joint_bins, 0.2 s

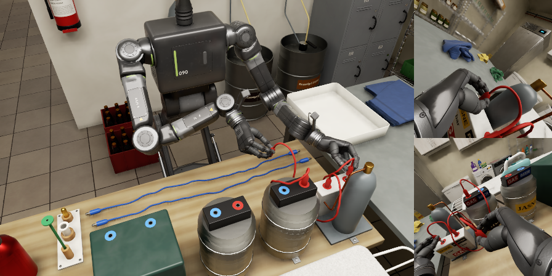R joints 53 7 -77 108 -9 -85 140, 472 139 238, 49 72 -50, 83 -56 0, 11, tips 14 32 124, 24 58 126, 6 58 125, -10 43 56, -22 42 51. L joints 13 24 -8 98 -32 -44 139, 604 376 193, 96 -19 -21, -20 -98 -2, 11, tips 14 -32 124, 23 -58 125, 6 -58 125, -10 -43 56, -22 -42 51. Torso joints 307. Base. Camera 1150 -304 1002, -71 23 -67, 34 94 -3

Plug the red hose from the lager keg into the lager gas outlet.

128 128 128 128 128 128 128 0 128 128 128 128 128 128 128 128 128 128 128 128 128 128 128 128 127 128 127 126 129 129 0 128 128 128 128 128 128 128 128 128 128 128 128 128 128 128 128 128 128 128
